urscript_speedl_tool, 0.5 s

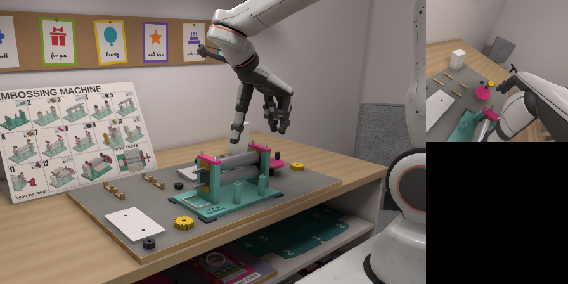R 122 242 978, -1 100 6, 77 -3 64, 136, tips 21 -15 175, 33 144 179, 9 148 178, -14 57 94, -30 55 84. Base. Camera 415, 0 27 96, 100 -2 0

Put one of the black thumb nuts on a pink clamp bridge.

speedl(in_tool([0.085, 0.001, -0.003, 0.03, -0.01, -0.53]), a=5)
rq_move(66)
set_thumb([0.001, 0.037, 0.002])
set_index([0.000, -0.042, -0.001])
set_middle([0.000, -0.041, 0.000])
set_ring([0.000, 0.000, 0.000])
set_little([0.000, 0.000, 0.000])
set_base([0.000, 0.000, 0.000])
